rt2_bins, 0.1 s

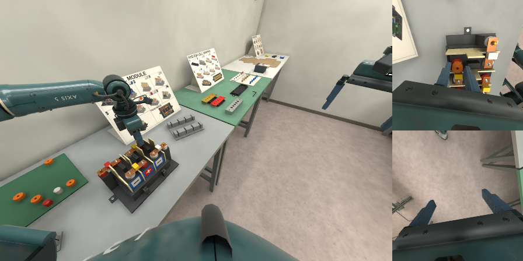R 451 -387 297, -1 -1 -100, 71 70 -1, 110. L 449 267 133, 0 -1 -100, -71 -70 1, 31. Base. Camera 113 8 495, 75 8 -66, 10 -99 0

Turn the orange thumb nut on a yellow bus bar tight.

0 128 128 128 128 128 128 0 128 128 128 128 129 174 183 128 128 128
